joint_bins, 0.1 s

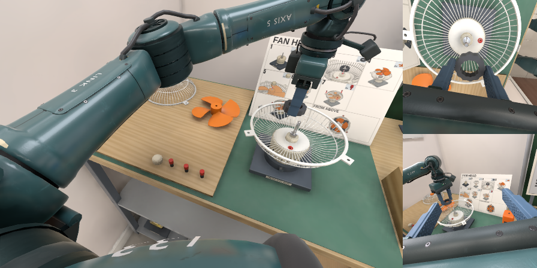R joints 17 39 56 140 -86 88 -3, 336 -330 1255, 86 50 -7, 50 -86 8, 110. L joints 96 0 -79 56 -90 102 -39, 530 -33 1081, -2 -2 -100, -99 11 2, 50. Torso joints 412. Base. Head 23 45. Camera 104 32 1343, 66 28 -70, 39 -92 0

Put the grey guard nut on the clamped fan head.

128 128 127 128 128 128 129 255 125 126 127 127 127 124 131 94 128 128 128 128 128 128
